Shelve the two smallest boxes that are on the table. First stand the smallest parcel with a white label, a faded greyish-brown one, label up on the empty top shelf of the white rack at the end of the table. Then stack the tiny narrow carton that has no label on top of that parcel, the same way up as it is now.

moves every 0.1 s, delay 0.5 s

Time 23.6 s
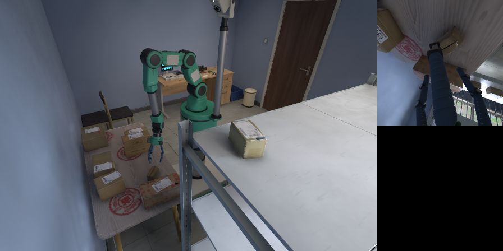C532 R428758534488584447520555581102e437569572

R494531487500499500500
R495533486
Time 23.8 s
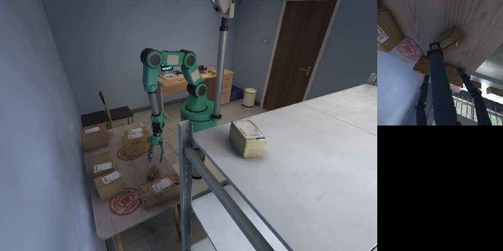C532 R428758534487584447520555581101e437568572

R496532486
R497525490
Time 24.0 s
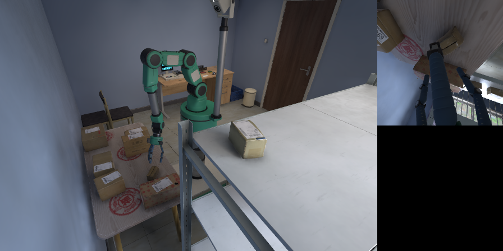C532 R428759533487584447520555581101e437569572

R498518493
R498510495
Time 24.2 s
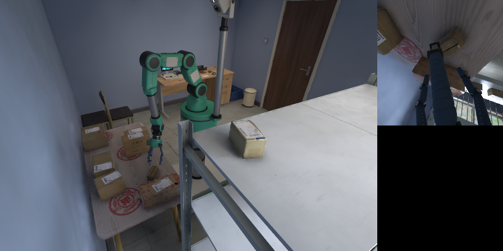C532 R427764531487584447520555581101e435574569

hold
hold
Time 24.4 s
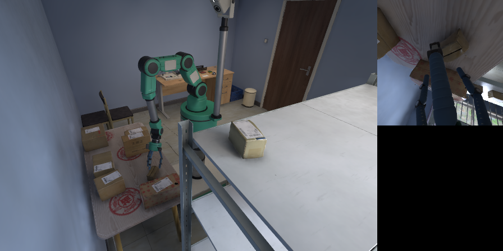C532 R426771528488584447519555582102e432582565

R500499501500500500467
Re489500490
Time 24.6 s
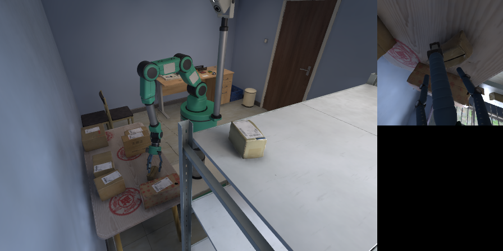C532 R425777525488584447519554582102e431587562

R500500500
hold
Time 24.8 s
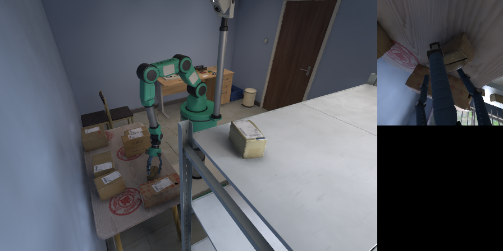C532 R425780524488584447519554582102e431590561

hold
hold
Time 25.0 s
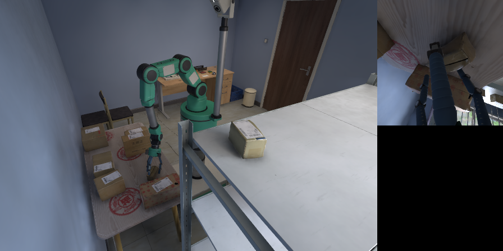C532 R425780524488584447519555582101e431590561

hold
R500494500
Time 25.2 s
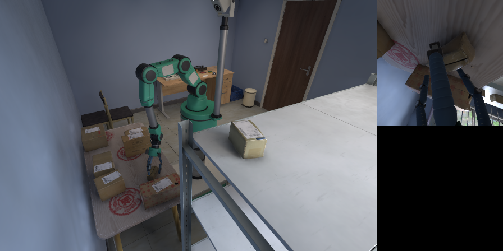C532 R425779524488584447519554582100e429590559

R500486500
R500475500
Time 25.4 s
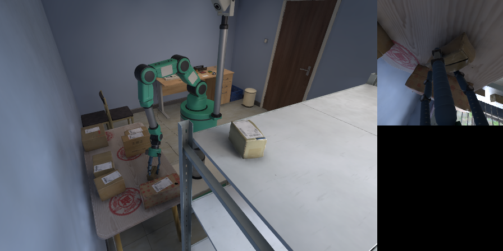C532 R425780524488584447519554582070e427591558

R501465500
R501456499
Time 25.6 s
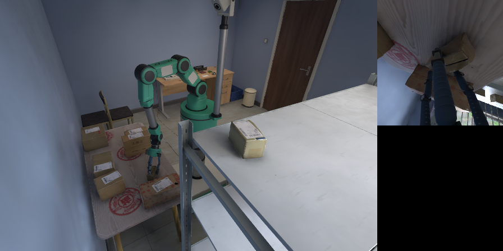C532 R425780524488584447519555582070e428590558

R501450498500501500500
R502449497500505500500
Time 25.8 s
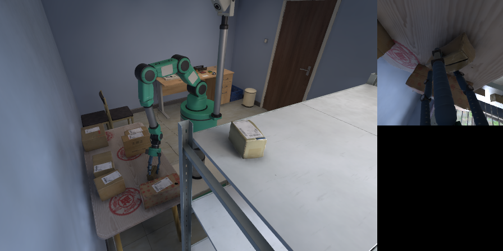C532 R425778524488584447519555582070e428590559

R504453496500511500500
R505457494500515500500
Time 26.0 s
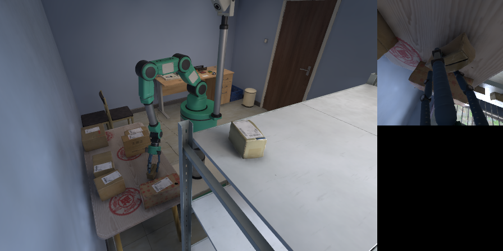C532 R425772524488584447519555582070e429585560

R506460492500517500500e547462506
R507463491500517500500
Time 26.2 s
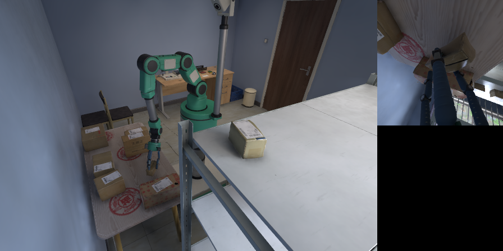C532 R425762524487584447519555581070e433576562

R509466490500516500500
R510470489500513500500
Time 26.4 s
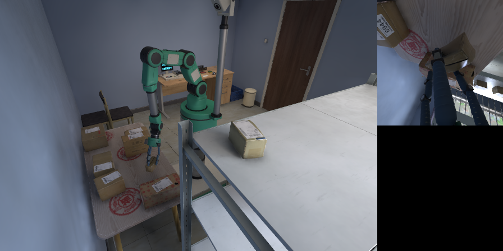C532 R425752523484584448524555580070e439565565

R510476490500508499500
R507484493
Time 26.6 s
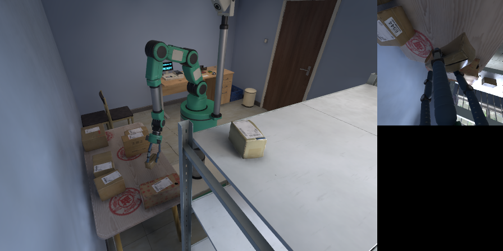C532 R427743522478584450533555577070e447555566

R502493497500501500500
R500499499
